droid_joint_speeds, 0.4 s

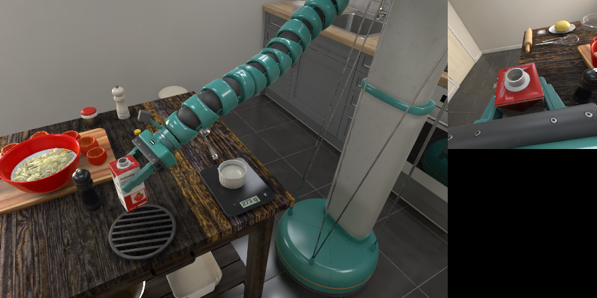R joints -7 22 -9 6 -33 -9 29, 956 78 215, 90 16 -41, 18 -98 0, 54. Torso joints 828. Camera 979 630 702, -36 -69 -62, -89 46 0

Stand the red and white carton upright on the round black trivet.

[-0.04, 0.00, 0.03, -0.01, 0.01, 0.01, 0.02, 0.53, -0.085]
